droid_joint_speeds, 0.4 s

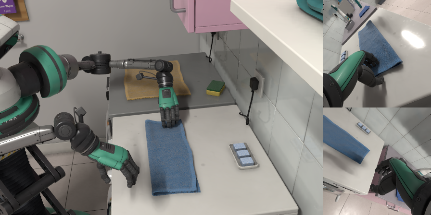R joints 108 23 -88 81 -95 61 -161, 605 37 146, 1 0 -100, 74 67 1, 44, tips 15 17 124, 21 76 125, 4 76 126, -13 77 122, -28 79 109. L joints -20 68 39 98 102 -76 -54, 420 472 20, 1 0 -100, -69 73 0, 44, tips 15 -17 125, 21 -76 126, 4 -76 125, -12 -77 122, -28 -79 109. Torso joints 197. Camera 1142 -403 786, -55 65 -53, 78 62 -5

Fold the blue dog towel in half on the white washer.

[0.00, 0.00, 0.00, 0.00, 0.00, 0.00, 0.00, 0.54, 0.000, 0.000, 0.000, 0.000, 0.000, 0.000, 0.000, 0.000, 0.000, 0.000, 0.000, 0.000, 0.000, 0.000, 0.000, -0.05, -0.08, 0.08, 0.12, -0.06, -0.03, 0.06, 0.54, 0.000, 0.000, 0.000, -0.003, 0.002, 0.000, 0.000, 0.000, 0.000, 0.000, 0.000, 0.000, 0.000, 0.000, 0.000, 0.000]
